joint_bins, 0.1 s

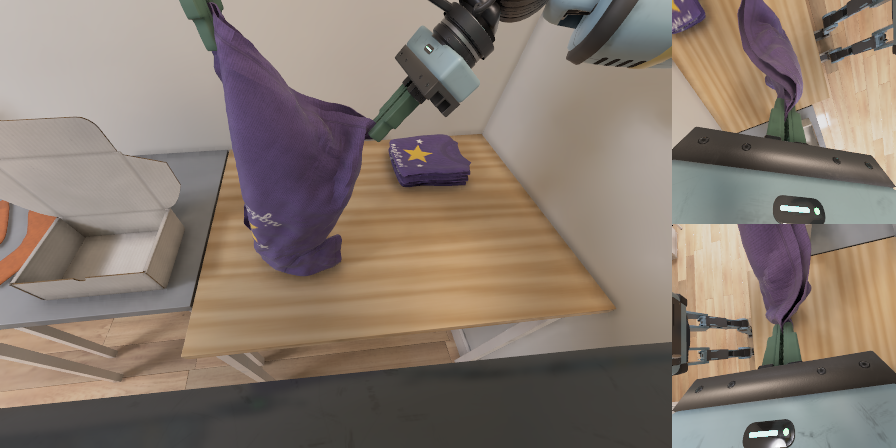R joints 135 42 -101 96 -45 64 -47, 498 -96 338, -5 63 -78, 100 7 -1, 2. L joints 150 19 -104 69 -46 98 -73, 506 92 455, -8 -17 -98, -83 56 -3, 3. Torso joints 445. Base. Head -5 52. Camera 167 -6 551, 61 -5 -79, -9 -100 0

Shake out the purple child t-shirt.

134 126 128 125 126 135 132 1 129 130 127 131 129 125 137 0 128 128 128 128 128 128
